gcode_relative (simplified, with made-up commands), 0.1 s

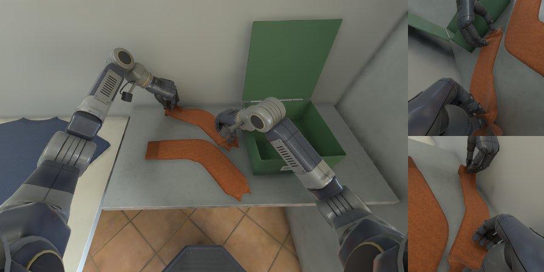R 520 -74 33, 5 3 -100, 85 53 6, 46, tips 15 16 124, 21 77 126, 4 77 125, -13 78 122, -28 80 109. L 645 136 57, 21 -5 -98, 3 100 -4, 0, tips 15 -40 125, 22 -53 126, 2 -49 126, -12 -47 122, -28 -49 110. Base. Head 0 52. Camera 110 0 544, 62 0 -79, 0 -100 0

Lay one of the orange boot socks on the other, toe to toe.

T1 G91 G1 X-0.1 Y0.2 Z-3.0 A0.0 B0.0 C0.0 S46.3
